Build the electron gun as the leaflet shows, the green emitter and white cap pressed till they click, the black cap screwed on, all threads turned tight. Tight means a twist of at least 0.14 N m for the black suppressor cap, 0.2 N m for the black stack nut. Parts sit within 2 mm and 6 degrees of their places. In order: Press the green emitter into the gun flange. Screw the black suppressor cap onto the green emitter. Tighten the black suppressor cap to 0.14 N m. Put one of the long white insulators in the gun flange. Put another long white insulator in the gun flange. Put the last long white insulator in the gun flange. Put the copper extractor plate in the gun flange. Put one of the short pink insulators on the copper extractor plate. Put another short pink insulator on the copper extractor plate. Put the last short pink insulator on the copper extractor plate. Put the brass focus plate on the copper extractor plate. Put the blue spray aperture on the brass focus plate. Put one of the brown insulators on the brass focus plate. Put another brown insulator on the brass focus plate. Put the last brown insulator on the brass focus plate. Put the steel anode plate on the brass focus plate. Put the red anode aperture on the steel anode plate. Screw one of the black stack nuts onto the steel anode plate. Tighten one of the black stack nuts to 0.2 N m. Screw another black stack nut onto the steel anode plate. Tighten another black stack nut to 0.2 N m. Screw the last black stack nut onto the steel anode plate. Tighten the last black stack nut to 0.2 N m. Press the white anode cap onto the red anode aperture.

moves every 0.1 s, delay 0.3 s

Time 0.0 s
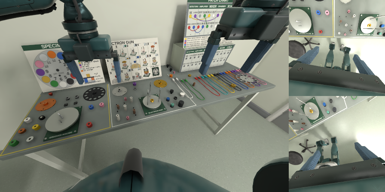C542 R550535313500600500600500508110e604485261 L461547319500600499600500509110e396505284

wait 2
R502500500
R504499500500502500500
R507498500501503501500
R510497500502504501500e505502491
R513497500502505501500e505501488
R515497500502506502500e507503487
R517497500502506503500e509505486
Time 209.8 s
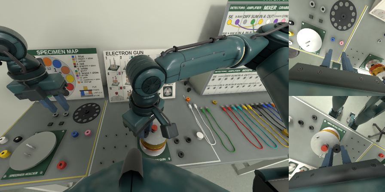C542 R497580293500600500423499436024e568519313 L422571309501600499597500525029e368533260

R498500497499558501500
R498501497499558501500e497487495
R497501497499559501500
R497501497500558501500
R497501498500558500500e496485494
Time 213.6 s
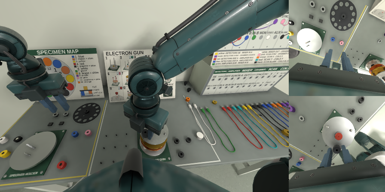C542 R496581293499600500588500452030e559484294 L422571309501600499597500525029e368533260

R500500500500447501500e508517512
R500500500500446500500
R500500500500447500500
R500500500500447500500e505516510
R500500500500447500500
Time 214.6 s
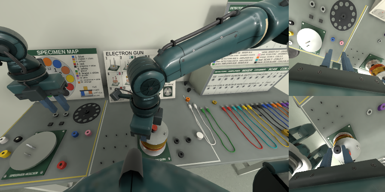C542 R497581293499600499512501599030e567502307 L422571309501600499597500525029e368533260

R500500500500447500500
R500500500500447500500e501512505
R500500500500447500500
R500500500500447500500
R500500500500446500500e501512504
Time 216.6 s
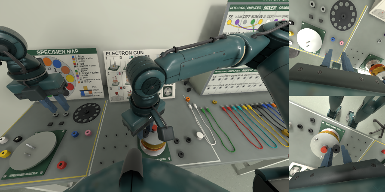C542 R497581293500600500417500444024e568519313 L422571309501600499597500525029e368533260

R498500497500557501500
R498500497500557501500e498487496
R497501497499557501500
R497501497499557501500e497485494
R497501498499557501500
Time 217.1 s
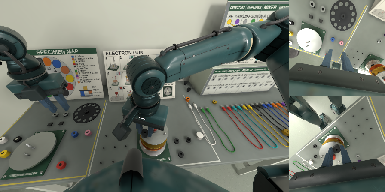C542 R497581293500600500410500543023e568513311 L422571309501600499597500525029e368533259

R496501498500557501500
R496501498500557501500e496485494
R496501499500557501500e496483492
R496501499500557501500e496484492
R497501500500557501500e495484491
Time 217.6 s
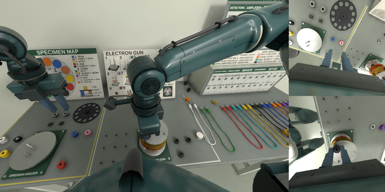C542 R497581293500600500492500600023e567506309 L422571309500600499597500525029e368533260

R497501500500557501500
R497501500501557501500
R497501501501557500500e492482488
R498501501501557500500
R498501501501558500500e490480485
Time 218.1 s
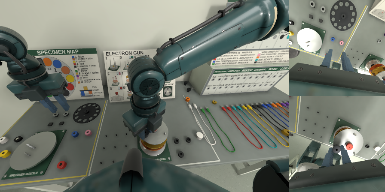C542 R497581292500600499582501557023e565497304 L422571309501600499597500525029e368533260

R499502501501557500500
R499502501501557500500e488479483
R500502501500557500500
R500502501500558500500e485480480
R501502500501557499500
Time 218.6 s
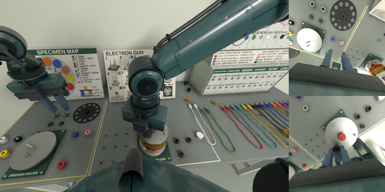C542 R496580292499600499591500458023e561487297 L422571309501600499597500525029e368533260

R501502500501554499500
R502502500500534499500
R502502500500513499500
hold
hold
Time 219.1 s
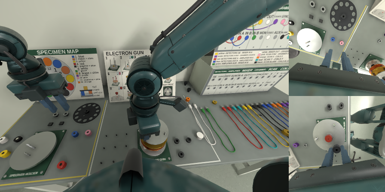C542 R496581293499600499515500401023e554478287 L422571309501600499597500525029e368533260

R500500500500500500500
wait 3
R501501500500477500510
R501501499500456500507
R501501499499446500500e514518521
R500501500500446500500
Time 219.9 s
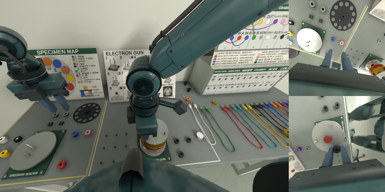C542 R496581293499600499509500400023e553477286 L422571309501600499597500525029e368533260

R500500500500446500500
R500500500500446500500e511519517
R500500500499446500500
R499500500499447500500e508518514
R499500500500447500500
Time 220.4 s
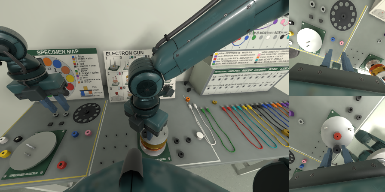C542 R496581292499600500584500446030e560486296 L422571309501600499597500525029e368533260

R500500500500446501500e506516510
R500500500500446500500
R500500500500446500500
R500500500500447500500e504516509
R500500500500447500500
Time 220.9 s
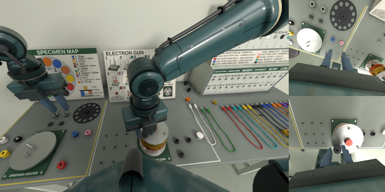C542 R496581292499600499592501539030e564495303 L422571309501600499597500525029e368533260

R500500500500446500500
R500500500500446500500e503514507
R500500500500446500500
R499500500500446500500
R500500500500446500500e501512505
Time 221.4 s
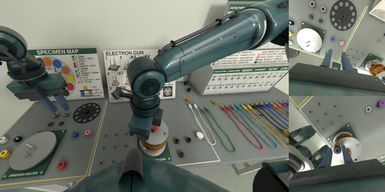C542 R496581293499600499518501598030e567504308 L422571309501600499597500525029e368533260

R500500501500447500500
R500500500500446500500
R499500500500446500500e500512504
R500500500500446500500
R500500500500447500500
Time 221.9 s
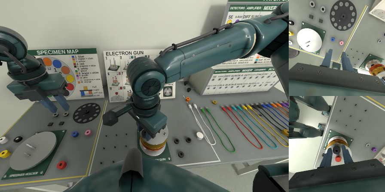C542 R496581293499600499428500570030e568511311 L422571309501600499597500524029e368533260

R500500500500446500500e500509503
R500500500500446500500
R500500500500447500500
R500500500500447500500e500510503
R500500500500446500500
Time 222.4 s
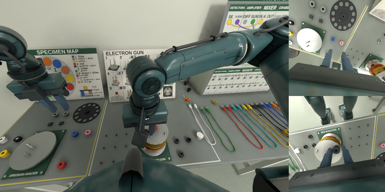C542 R496581293499600499402499479030e568517313 L422571309501600499597500525029e368533260

R499500500500450500500
R500501500500468500500
R500500500500491501469
R500500500500521500500e501492498
R500500500500544500500
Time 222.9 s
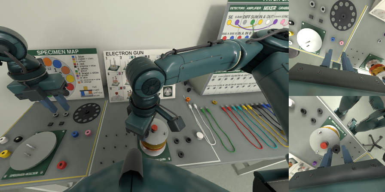C542 R496581293500600499461499408030e568523315 L422571309501600499597500524029e368533260

R500500499500554500500
R500500498500557500500
R499500498500557500500e499487497
R499500497500557500500
R499500497499557500500
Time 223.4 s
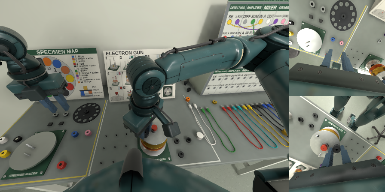C542 R497581293499600499428499431023e568520314 L422571309501600499597500525029e368533259

R498500497499557501500e499487496
R498500497499556501500
R497500497500557501500
R497500497499557501500e497487495
R496500497499557501500
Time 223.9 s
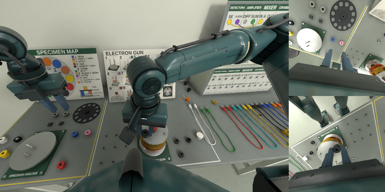C542 R497581293500600500404500527023e568514312 L422571309501600499597500525029e368533259

R496500498500557501500
R496500498500557501500e497485493
R496501499500557502500e497484492
R496501499500557501500e496483492
R496501499500557501500e497484493
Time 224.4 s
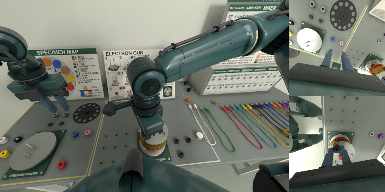C542 R497581293501600500473501596023e567508309 L422571309500600499597500524029e368533260

R497501500500558501500e496485492
R499501499500558501500
R500500498500554500500e494483490
R500500498500535500500
hold
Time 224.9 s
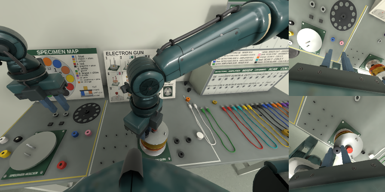C542 R496581293500600499568501573024e566499305 L422571309501600499597500525029e368533259

R499500499
hold
R499500499500505500500
R499500499500524500500
R499500499500544500500e494486490
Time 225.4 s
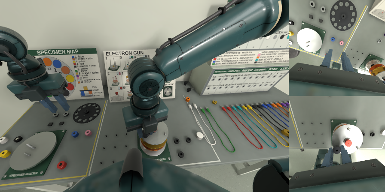C542 R497581293500600500595500531024e564495302 L422571309501600499597500524029e368533260

R499500500500555500500
R499500500500558500500e490480484
R500500500500558500500
R500500500500554500500
R500500500500535499500
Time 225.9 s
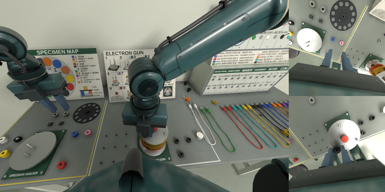C542 R497581293500600499598500479025e562490299 L422571309501600499597500525029e368533260

R500500500500513499500
hold
hold
R501500500500513500500e496494493
R501500500500523500500
